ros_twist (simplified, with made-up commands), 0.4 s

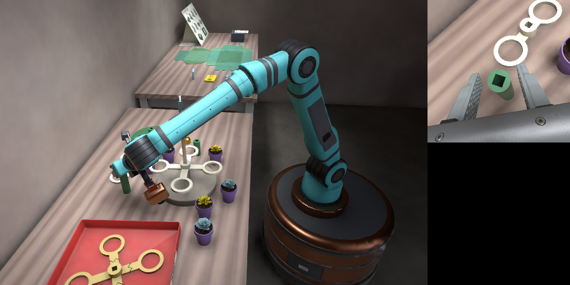R 920 63 102, 40 -61 -68, -83 -55 0, 46. Base. Camera 779 913 747, -18 -81 -56, -97 22 -1

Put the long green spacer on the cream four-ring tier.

twist: {linear: {x: -0.002, y: 0.000, z: -0.021}, angular: {x: 0.00, y: 0.00, z: 0.00}}
gripper: {position: 0.046}
cmd_vel: {linear: {x: 0.000, y: 0.000}, angular: {z: 0.000}}
